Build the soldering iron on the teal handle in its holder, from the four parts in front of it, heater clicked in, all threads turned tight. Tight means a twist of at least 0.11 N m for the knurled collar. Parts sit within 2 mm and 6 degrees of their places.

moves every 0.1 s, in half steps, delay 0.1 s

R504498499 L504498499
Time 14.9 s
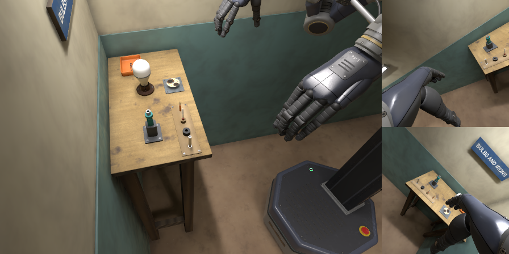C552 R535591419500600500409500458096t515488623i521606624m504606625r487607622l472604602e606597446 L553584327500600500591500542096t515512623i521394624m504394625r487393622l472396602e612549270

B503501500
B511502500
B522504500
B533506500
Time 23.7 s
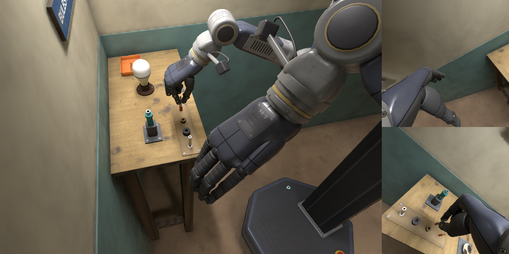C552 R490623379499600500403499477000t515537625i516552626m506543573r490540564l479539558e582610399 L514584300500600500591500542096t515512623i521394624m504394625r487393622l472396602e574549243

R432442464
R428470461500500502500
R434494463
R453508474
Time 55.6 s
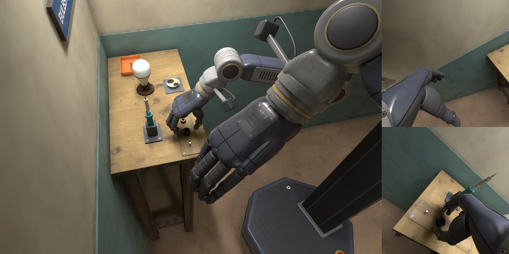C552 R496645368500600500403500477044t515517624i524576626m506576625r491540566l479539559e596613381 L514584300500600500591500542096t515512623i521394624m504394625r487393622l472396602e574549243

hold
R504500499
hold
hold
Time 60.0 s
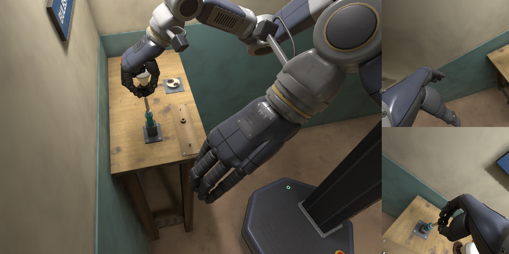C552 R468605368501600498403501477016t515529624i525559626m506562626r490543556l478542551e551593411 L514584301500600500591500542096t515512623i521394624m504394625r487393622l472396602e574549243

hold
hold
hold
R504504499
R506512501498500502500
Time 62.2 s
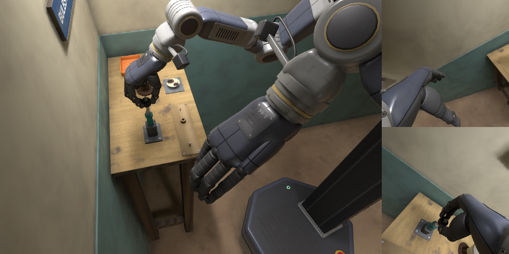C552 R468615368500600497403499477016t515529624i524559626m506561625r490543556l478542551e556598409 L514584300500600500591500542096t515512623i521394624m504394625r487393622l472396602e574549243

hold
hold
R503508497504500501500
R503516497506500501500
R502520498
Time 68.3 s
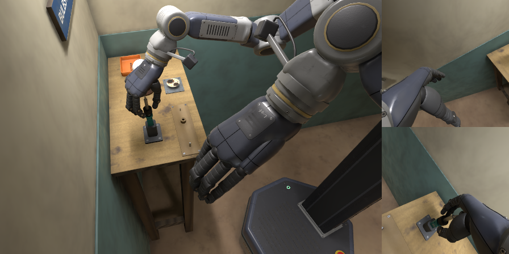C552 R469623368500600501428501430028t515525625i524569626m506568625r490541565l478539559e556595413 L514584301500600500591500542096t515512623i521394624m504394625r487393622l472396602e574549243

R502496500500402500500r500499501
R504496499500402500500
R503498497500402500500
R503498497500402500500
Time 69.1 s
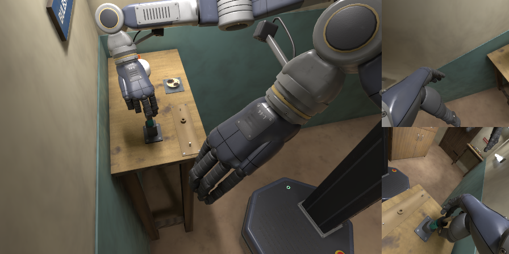C552 R469623368500600499546499411028t515525625i524569626m506568625r490540566l478539559e528570404 L514584300500600500591500542096t515512623i521394624m504394625r487393622l472396602e574549243

hold
hold
hold
R502500498
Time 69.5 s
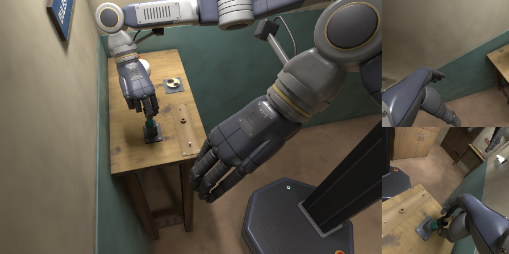C552 R469623368500600500547500411028t515525625i524569626m506568625r490540566l478539559e528570404 L514584301500600500591500542096t515512623i521394624m504394625r487393622l472396602e574549243

R504502499
hold
hold
hold
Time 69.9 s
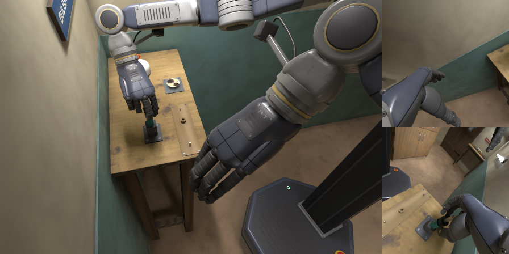C552 R469623368500600500546500411028t515525625i524569626m506568625r490540566l478539559e528570404 L514584300500600500591500542096t515512623i521394624m504394625r487393622l472396602e574549243

R502498500500502500500t500506500i500493500m500495500
R502498500500504500500
R504496499500508500500t500506500i500493500m500495500e500496508
R504498499500516500500t500505500i500493500m500495500
R504498499500550500500t500502499i499497499m500499499
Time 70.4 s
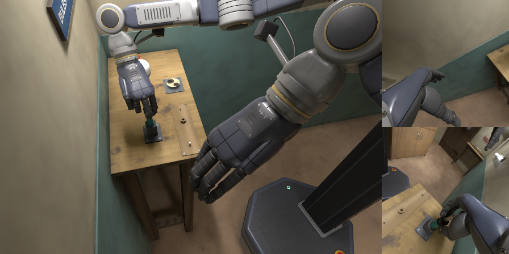C552 R469623368500600500543500410019t515529625i524563626m506564626r490540566l478539559e528570405 L514584300500600500591500542096t515512623i521394624m504394625r487393622l472396602e574549243

R504498499500588500500t501507498i499496499m500498499r500500499
R504498501500606500500t501512496i499495498m500496498r500500497l501501498
R502498500500610500500t502512497l501501497
R502498498500610500500t502512497i499493498m500494498r500500497e577560514
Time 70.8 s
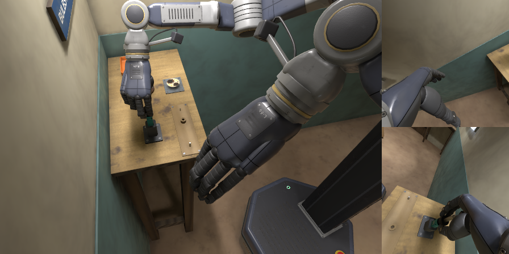C552 R469623368500600501488501401017t514530624i524561626m506564625r490540565l478539559e541582414 L514584301500600500591500542096t515512623i521394624m504394625r487393622l472396602e574549243

R502496498500610500500r500500497l501501498
R502496498500608500500r500500497l501500498
R502498498500606502500r500500497l500500498
R502498498500606502500
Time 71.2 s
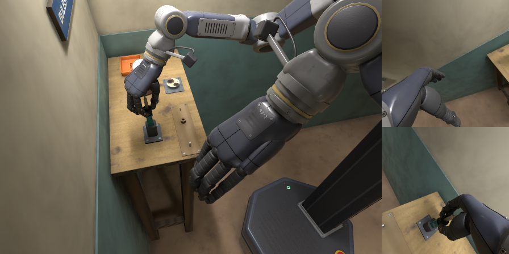C552 R469623368501600500419501442016t515531624i525561626m507564625r490540561l479540555e556595414 L514584300500600500591500542096t515512623i521394624m504394625r487393622l472396602e574549243

R502498500500608500500r500501497l500500498
R502498500500610500500e469504454
R502498500502610500500r500501497l500501498
R500498500502610498500
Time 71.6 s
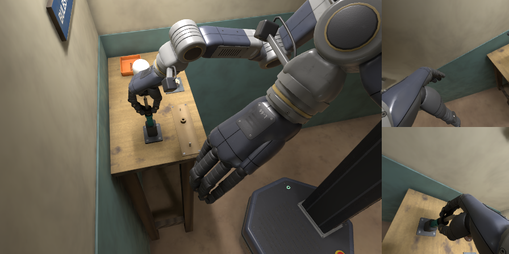C552 R469623368500600499402500519016t515531624i525561626m507563625r490541558l479540553e557600404 L514584300500600500591500542096t515512623i521394624m504394625r487393622l472396602e574549243

R500498500502610498500e428468436
R502498500502610500500t503512497r499501499l500501499
R502498500502606500500
R504496499502568500500
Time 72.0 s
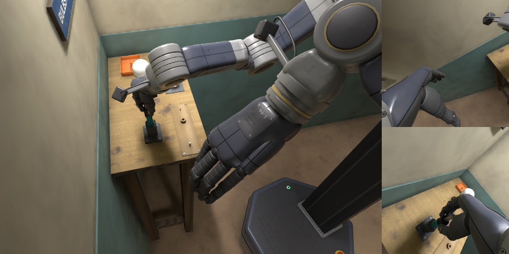C552 R468623368500600499448500585016t515531624i525561626m507563625r490541557l478541552e543594391 L514584300500600500591500542096t515512623i521394624m504394625r487393622l472396602e574549243

R504496499502524500500
R504498501500504500500t502510497i498495498m499495498r500501499
Rt502508498m500496498
Rr500501500
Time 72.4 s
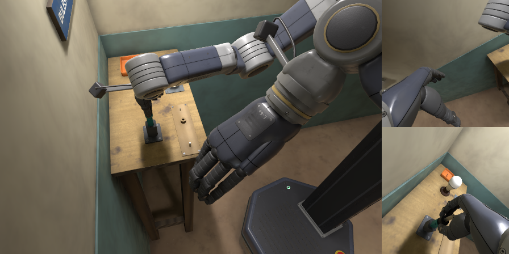C552 R468623368500600500476500597016t515531625i524561626m506563625r490542556l478542551e538591384 L514584300500600500591500542096t515512623i521394624m504394625r487393622l472396602e574549243

Rt501507499i499496499m500497499
R502496500500496500500t500503500i500498500m500499500
R502496500500488500500t499500500i500501500m500501500
R502498500500458500500t500498500i500502500m500502500e518512533
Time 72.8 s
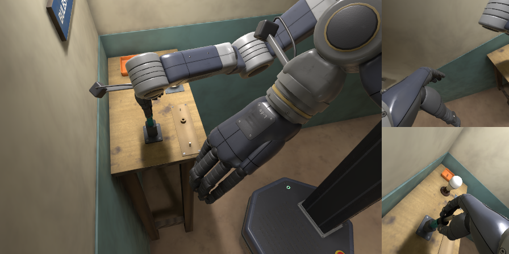C552 R468623368500600500475500597018t516530625i524562626m506563625r490543556l478542551e538591384 L514584300500600500591500542096t515512623i521394624m504394625r487393622l472396602e574549243

R502498502500424500500t500497500i500503500m500504500
R504498501500406500500t500496500i500504500m500505500
R506498499498402500500t500496499i500506499r500499502l500500502
R504498499498402500500t500498499m500502500r500498506l500499503e555522555
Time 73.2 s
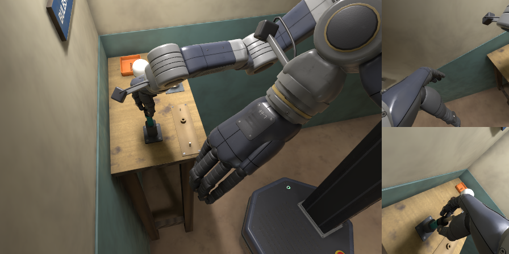C552 R468623368500600500432500573024t516527625i524565626m506567625r490543556l478542551e546596394 L514584300500600500591500542096t515512623i521394624m504394625r487393622l472396602e574549243

R502498500500402502500i500503500r500499505l501497504
R502500500500402502500r500499503l501498505
R502498500500404500500r500500502l500500503e523492546
R504498501500404500500t499500500i500499500r500500502l500500503
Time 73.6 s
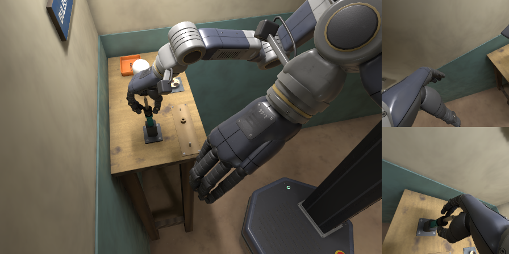C552 R468623368500600500400500507029t516525624i524569626m506569625r490541561l479539555e557600405 L514584300500600500591500542096t515512623i521394624m504394625r487393622l472396602e574549243

R503498503500402500500r500500502
R502500502500402500500r500500502l501499502
R502498500498402500500r500500502
R502498500498402498500r500500502
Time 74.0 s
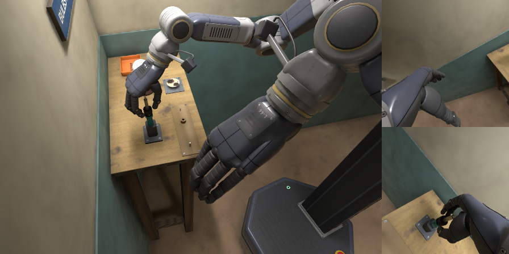C552 R468623368500600501421500438029t515525624i524569626m506569625r490541564l478539558e556594414 L514584301500600500591500542096t515512623i521394624m504394625r487393622l472396602e574549243

R502496500500402500500
R502496500500402500500r500499501
R504498499500402500500
R504496499500402500500
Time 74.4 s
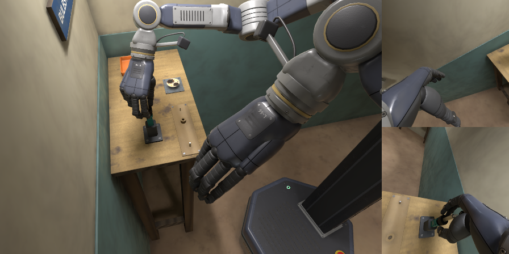C552 R468623368500600501484501401029t515525624i524569626m506569625r490541566l479539559e542583415 L514584301500600500591500542096t515512623i521394624m504394625r487393622l472396602e574549243

R503496497500406500500
R503496497498440500500
R504496499498478500500
hold
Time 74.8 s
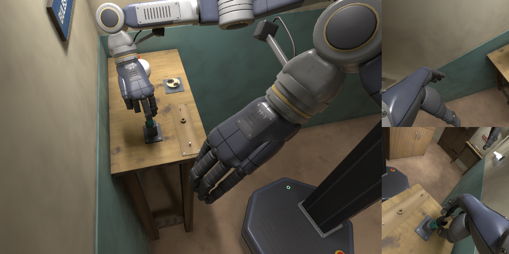C552 R468623368500600500545499411029t515525624i524569626m506569625r490540566l479539559e527569404 L514584300500600500591500542096t515512623i521394624m504394625r487393622l472396602e574549243

hold
hold
hold
R503500497502502502500t500504500i500493500m500495500
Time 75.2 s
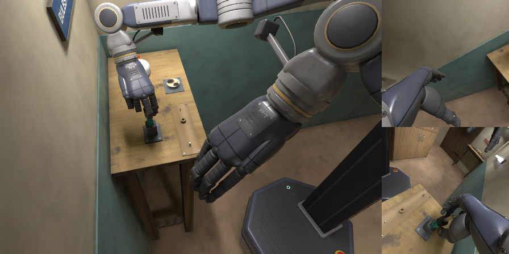C552 R468623368500600499546499411029t515525624i524569626m506569625r490540566l479539559e527569404 L514584301500600500591500542096t515512623i521394624m504394625r487393622l472396602e574549243

R504500499502504502500
R504498501500508500500t500504500i500493499m500495500
R504498501500516500500t500504500i500493499m500495500e507504515
R504498499500550500500t500504500i500498500m500495500
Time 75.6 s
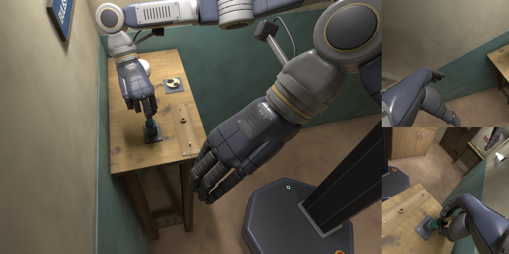C552 R468623368500600500543500410020t515528624i524563626m506564625r490540566l479539559e528570405 L514584300500600500591500542096t515512623i521394624m504394625r487393622l472396602e574549243

R504500499500588500500t500499500m500495500
R502498502500606500500t501503499i499498499m500499499
R502498500500610500500t502508498i499495498m500497498r500501498l500501499e584568535
R502500500500608500500t502513497i498494498m499495497r500500497l501500497
